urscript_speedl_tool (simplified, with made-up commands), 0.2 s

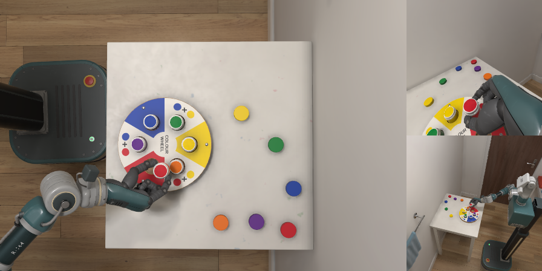R -122 953 -51, 54 65 54, 68 3 -73, 18, tips 15 23 124, 15 68 125, 7 45 62, -10 43 56, -22 42 51. Camera 1052, -3 100 3, 100 3 0

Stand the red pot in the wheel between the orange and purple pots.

speedl(in_tool([-0.109, -0.084, 0.010, 0.14, 0.00, -0.13]), a=5)
rq_move(247)
set_thumb([0.000, 0.000, 0.000])
set_index([0.000, 0.000, 0.000])
set_middle([0.000, 0.000, 0.000])
set_ring([0.000, 0.000, 0.000])
set_little([0.000, 0.000, 0.000])
